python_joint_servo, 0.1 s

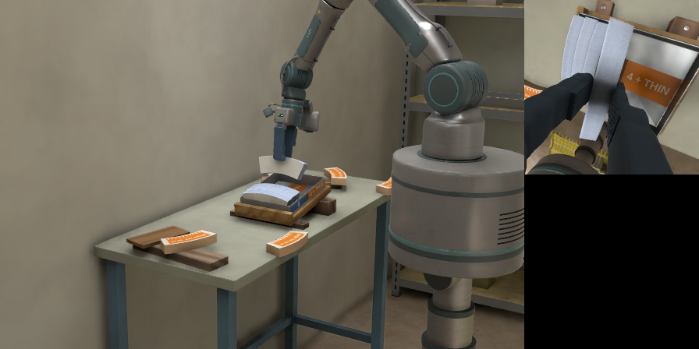R joints -7 41 108 -157 -36 -31, 537 123 170, -7 22 -97, 32 -92 -23, 23. Torso joints 304. Camera -1168 1606 704, 75 -61 -25, -63 -77 1
arm.servo_j([-0.130, 0.711, 1.879, -2.741, -0.626, -0.537])
arm.gripper.move(0.023)
torso.move(0.304)

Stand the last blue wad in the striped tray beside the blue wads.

arm.servo_j([-0.142, 0.759, 1.869, -2.760, -0.582, -0.516])
arm.gripper.move(0.001)
